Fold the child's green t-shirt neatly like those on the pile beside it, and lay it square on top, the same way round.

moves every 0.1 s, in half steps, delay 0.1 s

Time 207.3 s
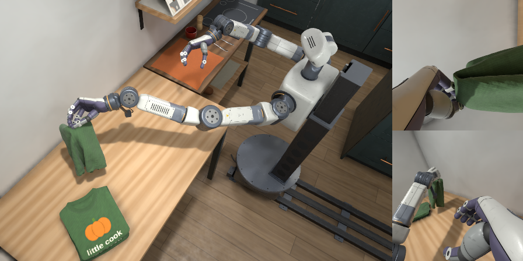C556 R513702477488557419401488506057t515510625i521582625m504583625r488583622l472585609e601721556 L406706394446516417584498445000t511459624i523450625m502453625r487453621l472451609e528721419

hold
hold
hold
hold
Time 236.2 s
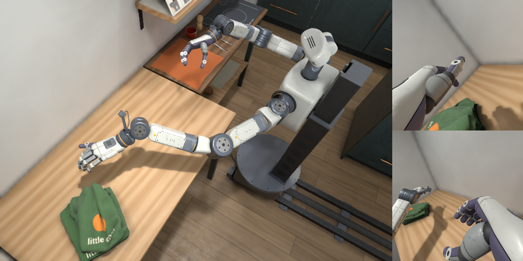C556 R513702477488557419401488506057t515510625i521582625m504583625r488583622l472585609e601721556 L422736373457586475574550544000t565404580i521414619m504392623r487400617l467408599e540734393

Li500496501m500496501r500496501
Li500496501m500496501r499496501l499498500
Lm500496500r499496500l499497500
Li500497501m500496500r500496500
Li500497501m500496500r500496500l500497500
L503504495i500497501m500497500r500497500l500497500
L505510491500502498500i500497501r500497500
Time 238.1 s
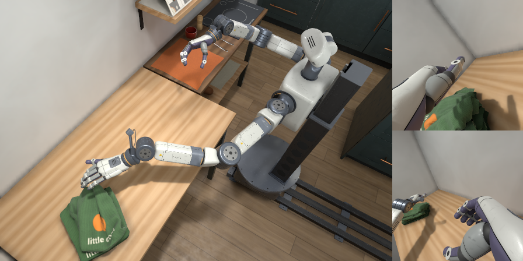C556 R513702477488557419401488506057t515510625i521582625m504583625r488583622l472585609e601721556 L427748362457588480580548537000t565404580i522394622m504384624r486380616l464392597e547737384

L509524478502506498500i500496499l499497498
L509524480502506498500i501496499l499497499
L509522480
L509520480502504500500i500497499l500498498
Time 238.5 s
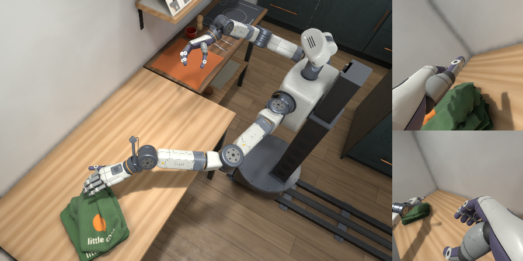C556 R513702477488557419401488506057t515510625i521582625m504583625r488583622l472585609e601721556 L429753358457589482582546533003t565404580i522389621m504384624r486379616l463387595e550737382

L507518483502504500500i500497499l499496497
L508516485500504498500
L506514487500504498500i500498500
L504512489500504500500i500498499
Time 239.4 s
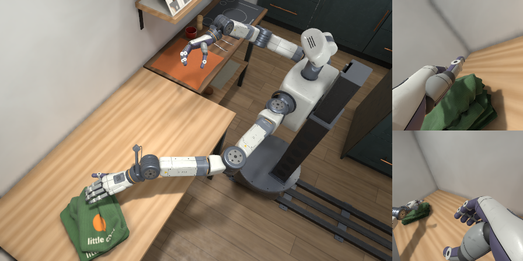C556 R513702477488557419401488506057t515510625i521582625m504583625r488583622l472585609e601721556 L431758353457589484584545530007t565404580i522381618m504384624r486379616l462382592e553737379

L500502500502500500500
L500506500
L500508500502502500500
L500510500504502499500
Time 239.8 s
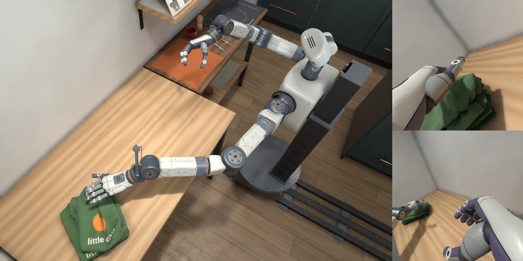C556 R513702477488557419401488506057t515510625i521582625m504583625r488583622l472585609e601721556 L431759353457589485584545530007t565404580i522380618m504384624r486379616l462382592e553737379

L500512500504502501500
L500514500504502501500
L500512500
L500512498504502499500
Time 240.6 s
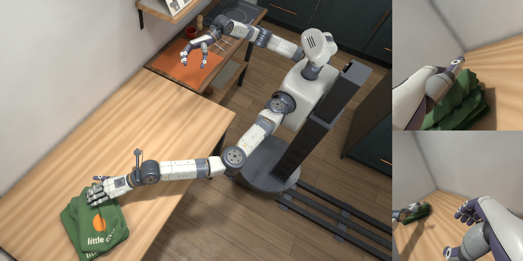C556 R513702477488557419401488506057t515510625i521582625m504583625r488583622l472585609e601721556 L431764353456590491584544530007t565404580i522380618m504384624r486379616l462382592e553737379

L498512500504502499500
L498512500504502499500
L500512500504502499500
L500512500504502501500
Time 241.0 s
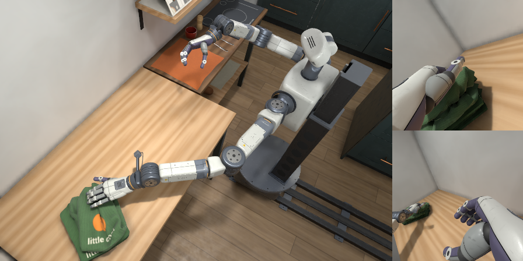C556 R513702477488557419401488506057t515510625i521582625m504583625r488583622l472585609e601721556 L430767353456590495585543530007t565404580i522380618m504384624r486379616l462382592e553738380

L500512498
L500512498504502501500
L500512500
L500512500504502499500
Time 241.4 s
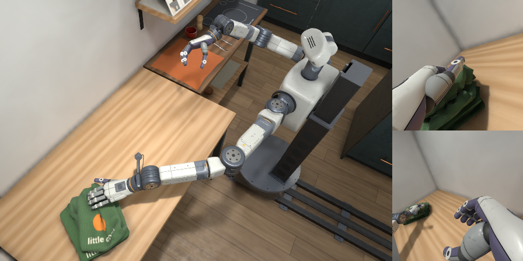C556 R513702477488557419401488506057t515510625i521582625m504583625r488583622l472585609e601721556 L430769353456590498585543530007t565404580i522380618m504384624r486379616l462382592e553738380

L500512500504502499500
L500510500
L500510500502500500500
L500506500502500500500
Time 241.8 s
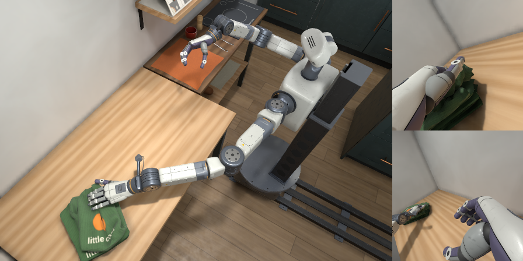C556 R513702477488557419401488506057t515510625i521582625m504583625r488583622l472585609e601721556 L430771353456590500585542530008t565404580i522380618m504383623r486379616l462382592e552738380

hold
hold
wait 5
L498502498
L495502497500498500500
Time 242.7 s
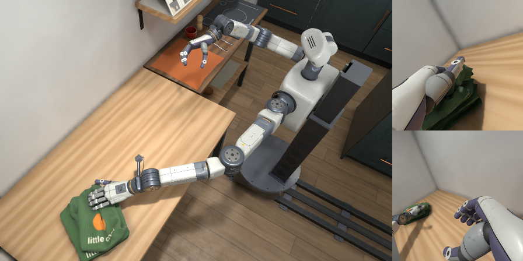C556 R513702477488557419401488506057t515510625i521582625m504583625r488583622l472585609e601721556 L430771353456590501585542531008t565404580i522380618m504382623r486379616l462382592e552738380

L493504497
L493504495498496500500
L491502495
L489502496500496500500
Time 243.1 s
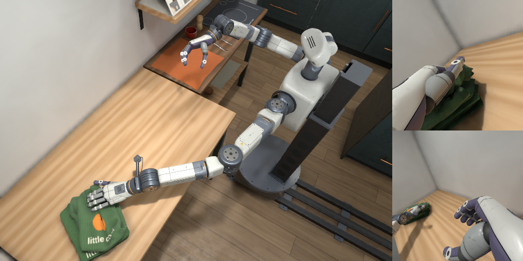C556 R513702477488557419401488506057t515510625i521582625m504583625r488583622l472585609e601721556 L429772352455589499584543532008t565404580i522380618m504383623r486379616l462382592e550738382

L489504496500496500500
L489504494498494500500
L491504493496494503500
L491504493
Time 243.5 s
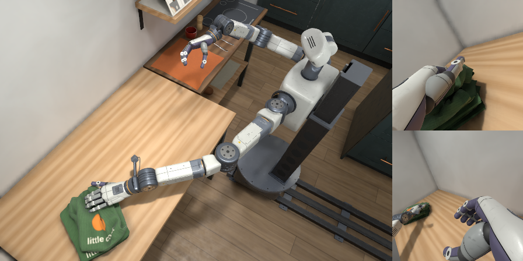C556 R513702477488557419401488506057t515510625i521582625m504583625r488583622l472585609e601721556 L427772351454589496583544535008t565404580i522380618m504383623r486379616l462382592e548739384

L491504493498496502500
L489504494498494502500
L489506494496494503500
L491506493496496503500
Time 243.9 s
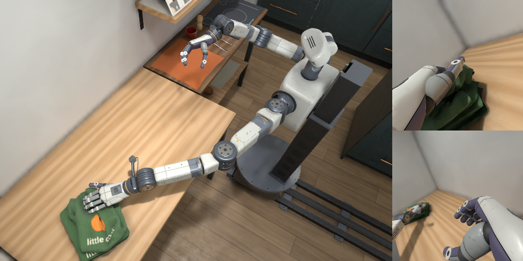C556 R513702477488557419401488506057t515510625i521582625m504583625r488583622l472585609e601721556 L425772350453588494581546536008t565404580i522380618m504383623r487379616l462382592e546739386

L491506493499496504500
L491504493499496504500
L491506493497496505500
L491506493497496505500
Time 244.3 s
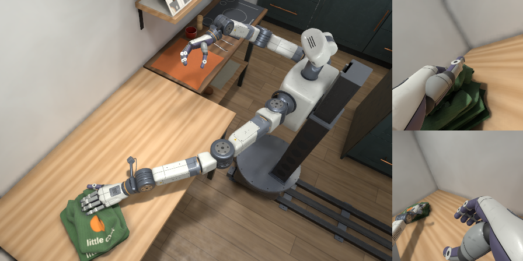C556 R513702477488557419401488506057t515510625i521582625m504583625r488583622l472585609e601721556 L423773348450586490578550538008t565404580i522380618m504383623r487379616l462382592e544740389

L491506493497494505500
L493506493497494505500
L493506493497496505500
L493506493497496505500
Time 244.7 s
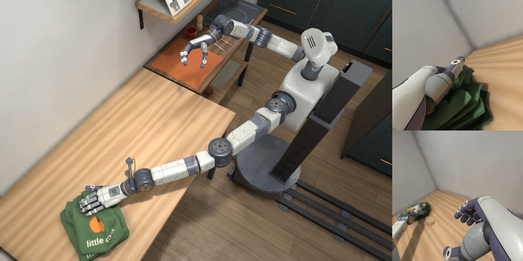C556 R513702478488557419401488506057t515510625i521582625m504583625r488583622l472585609e601721556 L421774347447584486575553539008t565404580i522380618m504383623r487379616l462382592e542741390

L491508493497496505500
L491508493497496505500
L493508493497496505500
L493506493497496505500
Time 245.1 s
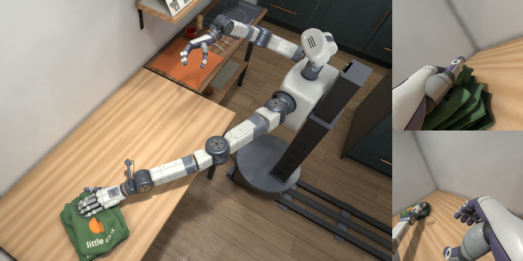C556 R513702478488557419401488506057t515510625i521582625m504583625r488583622l472585609e601721556 L419775346444581482572558539008t565404580i522380618m504383623r487379616l462382592e539743394

L493506493497496505500
L495506497
hold
hold
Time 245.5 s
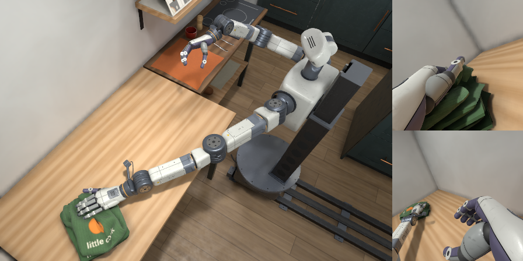C556 R513702478488557419401488506057t515510625i521582625m504583625r488583622l472585609e601721556 L418776345443579480569560539008t565404580i522380618m505383623r487379616l463382592e537745397

L498502498
Re501502496 Le495504507
L498498500
L500488500
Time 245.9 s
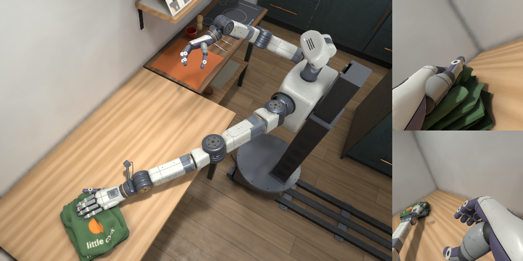C556 R513702477488557419401488506057t515510625i521582625m504583625r488583622l472585609e601722555 L418776344443579480570560539008t565404580i522380618m505382623r487379616l462382592e537746398

L502482500
L502474500
L502468500
L502464502
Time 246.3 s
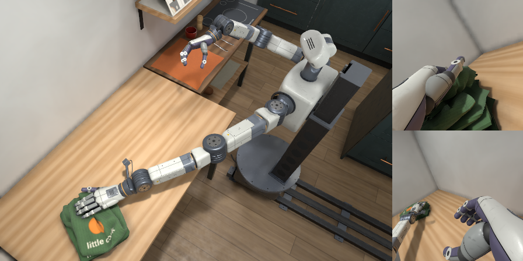C556 R513702477488557419401488506057t515510625i521582625m504583625r488583622l472585609e601721556 L418771344443580480570560539008t565404580i522380618m504383624r486379616l462382592e537743396

L505466503500500498500
L507470507499500496500
L509470507501500494500
L507480505
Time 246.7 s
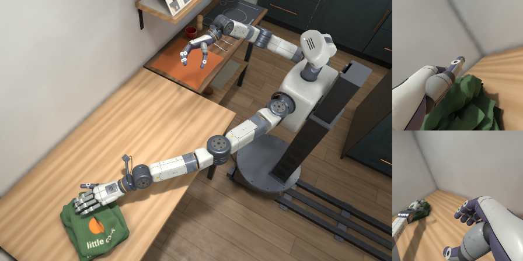C556 R513702477488557419401488506057t515510625i521582625m504583625r488583622l472585609e602721556 L419765345445581480571558539008t565404580i522380618m504383624r486379616l462382592e540739392

L504492501
hold
hold
L502486502500500498500e503486495
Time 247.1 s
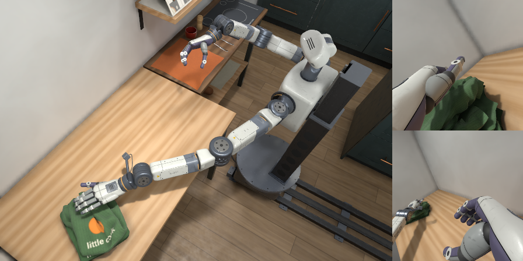C556 R513702477488557419401488506057t515510625i521582625m504583625r488583622l472585609e602721556 L420763346446582480572557540008t565404580i522380618m504383624r486379616l462382592e542738390

L507472505501500496500
L512462508501500494500
L513458508503502491500
L512452512502502489500
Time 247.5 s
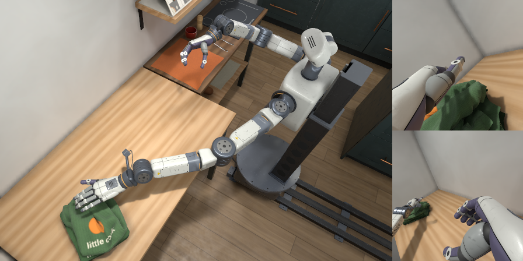C556 R513702477488557419401488506057t515510625i521582625m504583625r488583622l472585609e601721557 L422757347449584481574555540008t565404580i522380618m504383624r486379616l462382592e543736389

L517448515502502489500
L522446521500502490500
L526446522502502488500
L529450526502500488500
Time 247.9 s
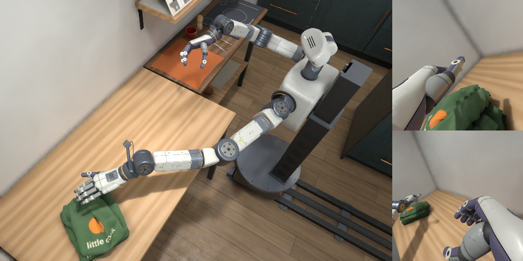C556 R513702477488557419401488506057t515510625i521582625m504583625r488583622l472585609e601721556 L427745351456588483579547539008t565404580i522380618m504383624r486379616l462382592e546734386

L529452530502500488500
L529456530502502488500
L530458532502502489500
L529464530502502489500
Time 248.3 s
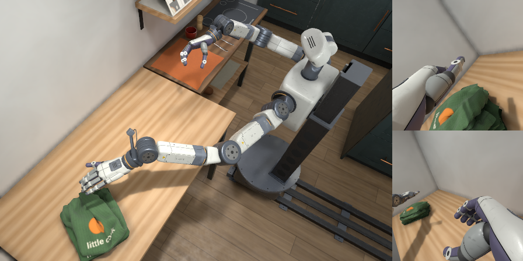C556 R513702477488557419401488506057t515510625i521582625m504583625r488583622l472585609e601721556 L433737356462591484582541540008t565404580i522380618m504383624r486379616l462382592e547733385

L527468526503502491500
L522474523501502492500
L517478519501500494500
L510486512501500496500
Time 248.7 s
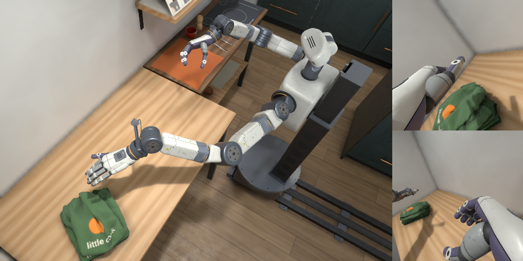C556 R513702477488557419401488506057t515510625i521582625m504583625r488583622l472585609e601721556 L438730362468594486585535539008t565404580i522380618m504383624r486379616l462382592e547733385

hold
hold
L500502500
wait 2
Li499508504r501512505
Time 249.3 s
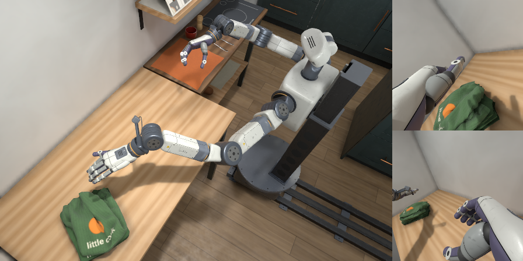C556 R513702477488557419401488506057t515510625i521582625m504583625r488583622l472585609e601721556 L439730362469594486585534539008t565404580i522380618m504383624r486379616l462382592e547733385

hold
Lr501512504
hold
hold
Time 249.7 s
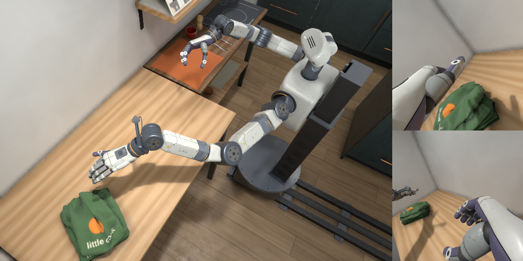C556 R513702477488557419401488506057t515510625i521582625m504583625r488583622l472585609e601721556 L439730362469594486585534539004t565404580i522388621m504383624r487391621l462382592e547733385

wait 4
L498506498500498500500
L498512498500496498500
L497518496
L495518497502496498500
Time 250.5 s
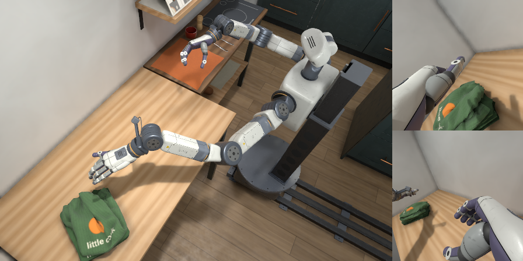C556 R513702477488557419401488506057t515510625i521582625m504583625r488583622l472585609e601721556 L439731362469594486585534540004t565404580i522388622m504383624r488393621l462382592e547733385

L495520497
L495522497502494498500
L495526495502494498500
L495526495502494498500
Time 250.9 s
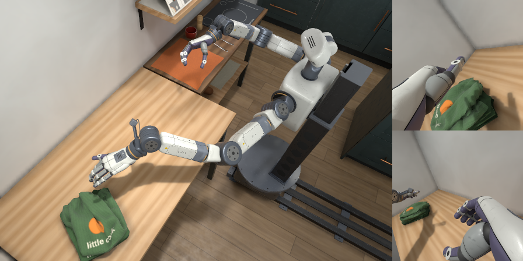C556 R513702477488557419401488506057t515510625i521582625m504583625r488583622l472585609e601721556 L438735361471595486584532543004t565404580i522388622m504383624r488393621l462382592e547733385

L495526497500494498500
L495528497502492498500
L493530495502492498500
L493532495502494498500
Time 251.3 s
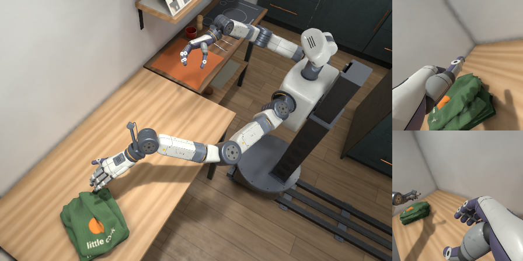C556 R513702477488557419401488506057t515510625i521582625m504583625r488583622l472585609e601721556 L437741361474595485583530548004t565404580i522388622m504383624r488393621l462382592e547734385

L495532497502494498500
L495532497502492498500
L495532497502492498500
L495532497502492498500
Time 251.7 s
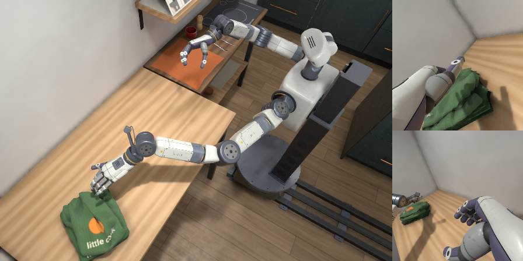C556 R513702477488557419401488506057t515510625i521582625m504583625r488583622l472585609e601721556 L436748359476596485580528553004t565404580i522388622m504383624r488393621l462382592e546734386

L495532497502492498500
L495530497502492498500
L495530497502494498500
L497530496502494498500
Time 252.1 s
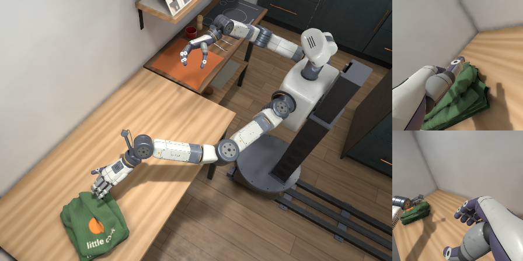C556 R513702477488557419401488506057t515510625i521582625m504583625r488583622l472585609e601721556 L435754359478596485578526557004t565404580i522388622m504383624r488393621l462382592e545734387

L498528498502494498500
L498526498502494498500
L498526498502494498500
L500524498500494498500
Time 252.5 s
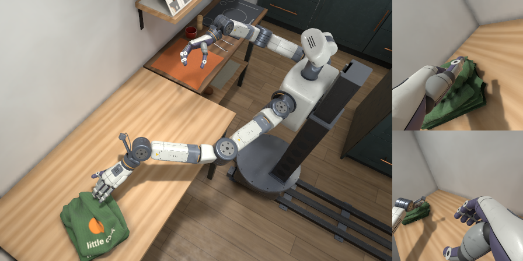C556 R513702477488557419401488506057t515510625i521582625m504583625r488583622l472585609e601721556 L435760358481597485575524561004t565404580i522388622m504383624r488393621l462382592e544735388

L500522500500494498500
L498520500
L498518500502496500500
L500514500502496500500
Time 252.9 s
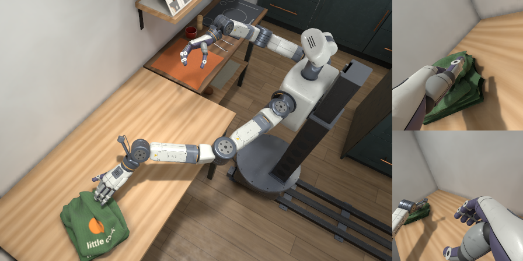C556 R513702477488557419401488506057t515510625i521582625m504583625r488583622l472585609e601721556 L434765358483597484574523564004t565404580i522388622m504383624r488393621l462382592e543735389

L500508500
hold
hold
hold
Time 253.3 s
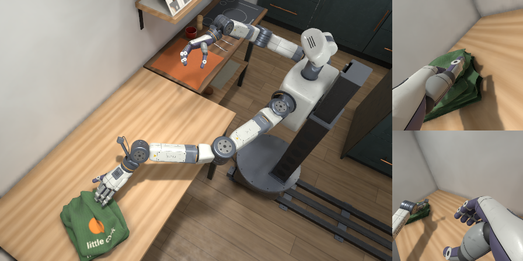C556 R513702477488557419401488506057t515510625i521582625m504583625r488583622l472585609e601721556 L434766358483597485573523565004t565404580i522388622m504383624r488393621l462382592e543735389

L500496498
L498492498500500498500
L495490497
L491492495
L491498493
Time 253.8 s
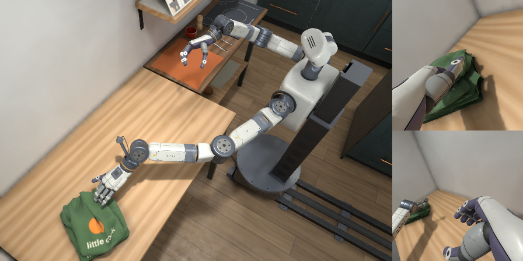C556 R513702477488557419401488506057t515510625i521582625m504583625r488583622l472585609e601721556 L434765358484598485573522565004t565404580i522388622m504383624r488393621l462382592e541734391

L493504495
L495510497
L498512500
L502512500
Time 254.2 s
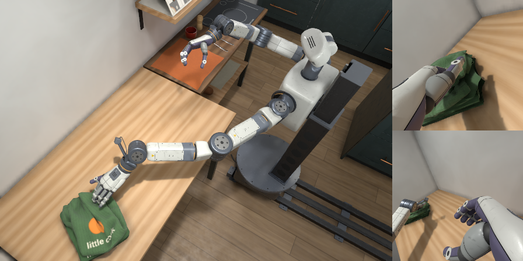C556 R513702477488557419401488506057t515510625i521582625m504583625r488583622l472585609e601721556 L432766357484598485573522565004t565404580i522388622m504384624r488393621l462382592e540734393

L504510501
L505504503500502500500
L507502505
L511500504502504500500
